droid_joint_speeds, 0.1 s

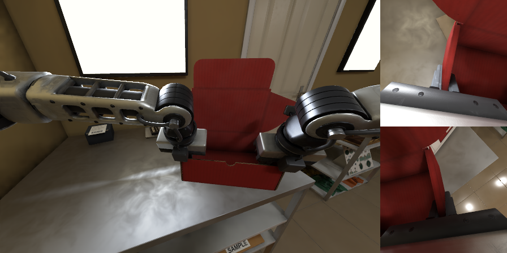R joints 140 56 -123 133 -92 76 82, 397 -222 1009, 45 -8 -89, -17 -99 0, 9. L joints 113 20 -96 110 -96 80 82, 436 0 1008, 45 -8 -89, -17 -99 0, 9. Torso joints 351. Base. Camera 132 -3 1256, 90 -2 -43, -3 -100 0

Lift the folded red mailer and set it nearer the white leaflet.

[0.00, 0.00, 0.00, 0.00, 0.00, 0.00, 0.00, 1.00, 0.00, 0.00, 0.00, 0.00, 0.00, 0.00, 0.00, 1.00, 0.000, 0.000, 0.000, -0.49]
